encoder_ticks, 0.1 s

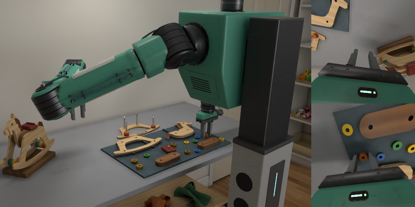R joints 71 51 -126 124 -134 60 -90, 336 -238 21, 0 0 -100, 0 100 0, 34. L joints 47 53 -53 102 67 -95 40, 561 333 176, 0 -1 -100, 1 100 -1, 34. Torso joints 720. Base. Camera -684 951 673, 73 -61 -31, -64 -77 2
2861,2626,618,3464,526,2727,1028,34,2584,2650,1441,3214,2806,969,2504,34,720,0,0,2048

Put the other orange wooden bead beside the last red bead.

2860,2628,618,3466,521,2725,1029,34,2584,2650,1441,3214,2806,969,2504,34,720,0,0,2048
